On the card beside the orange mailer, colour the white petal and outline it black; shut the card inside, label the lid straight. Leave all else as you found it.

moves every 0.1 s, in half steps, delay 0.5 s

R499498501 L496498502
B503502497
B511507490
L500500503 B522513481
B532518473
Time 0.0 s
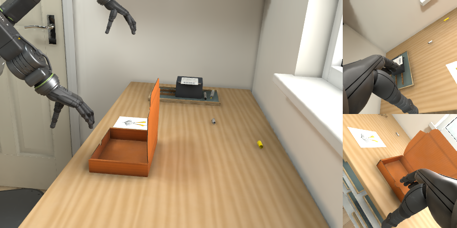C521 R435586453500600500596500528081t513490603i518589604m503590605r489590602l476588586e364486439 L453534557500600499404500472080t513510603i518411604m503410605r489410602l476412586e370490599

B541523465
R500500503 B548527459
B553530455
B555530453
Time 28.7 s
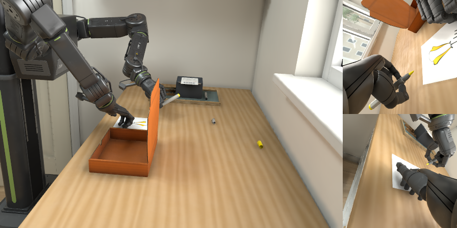C521 R457610501502600501555498583000t554580567i519567589m504571593r489566589l473558576e408507459 L493599530552585495464528589003t515474590i515453591m506462553r491465547l482466543e461534621

hold
hold
L488502489
L475504477
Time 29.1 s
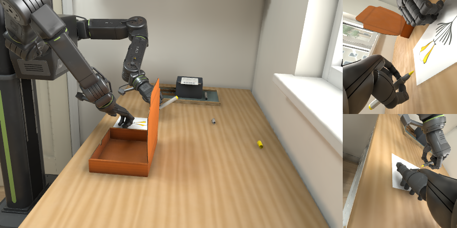C521 R457610501502600501555498583000t554580567i519567589m504571593r489566589l473558576e409507458 L492603529557582492472528592003t515474590i515453591m506462553r491465547l482466543e461539622

L465506467
L462506464
L464504465
L469504472
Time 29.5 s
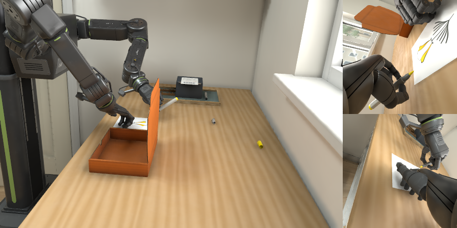C521 R457610501502600501555498583000t554580567i519567589m504571593r489566589l473558576e409507458 L492604529557582492472528592003t515474590i515453591m506462553r491465547l482466543e461540621

Rm500508504 L479506481
L490508494
L496508499
L500506503
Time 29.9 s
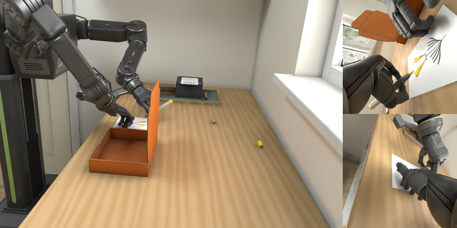C521 R457610501502600501555498583000t554580567i519567589m504571593r489566589l473558576e409507458 L485605523557582492472528592003t515474590i515453591m506462553r491465547l482466543e461542615

L503504500
L506502500e500494497
L507502501
L510500501
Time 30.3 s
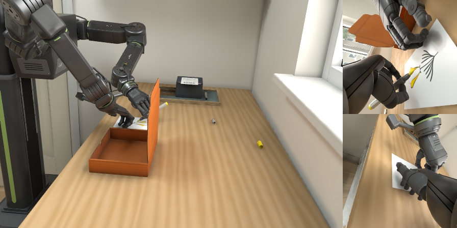C521 R457610501502600501555498583000t554580567i519567589m504571593r489566589l473558576e409507458 L482606520557582492472528592003t515474590i515453591m506462553r491465547l482466543e461544613

Rm499508505 L513500501
L513500501
L513500501
L513500501
